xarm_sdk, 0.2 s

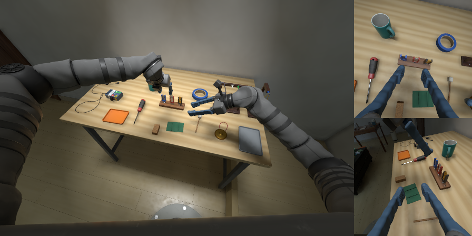R 556 -96 162, 29 80 -53, 94 -34 0, 44. L 678 44 183, 51 -15 -85, -27 -96 0, 44. Camera 97 -2 642, 64 -2 -77, -3 -100 0
right.set_servo_cartesian([556.1, -96.4, 161.8, -179.9, -57.8, 70.0])
right.set_gripper_position(304)
left.set_servo_cartesian([677.6, 44.0, 182.5, 179.8, -31.9, -15.5])
left.set_gripper_position(304)

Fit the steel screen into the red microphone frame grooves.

finish()
